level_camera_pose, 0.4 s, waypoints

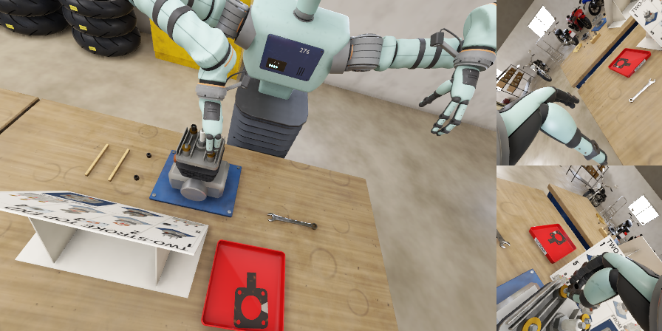R -3 422 357, 0 100 3, 6 3 -100, 6, tips 13 29 104, 20 47 105, 5 47 105. L 507 269 413, 0 100 0, 14 0 99, 81, tips 13 10 103, 18 -89 104, 3 -90 105. Base. Camera 665, 17 79 59, 98 -20 0
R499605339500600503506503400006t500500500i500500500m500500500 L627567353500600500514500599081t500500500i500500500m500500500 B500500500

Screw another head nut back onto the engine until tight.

R499606340500600503506503400000t501508497i499495498m500496498
